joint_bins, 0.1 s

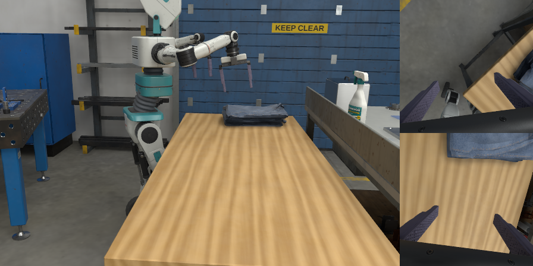R joints 125 90 -106 115 -90 100 -42, 377 -465 253, 16 -7 -98, 89 -41 18, 126. L joints 94 55 -79 110 -82 95 86, 443 222 243, 7 -12 -99, 50 -86 14, 126. Torso joints 390. Base. Camera -482 -2198 517, 34 90 -26, 94 -35 1

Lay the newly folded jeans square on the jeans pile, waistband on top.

done
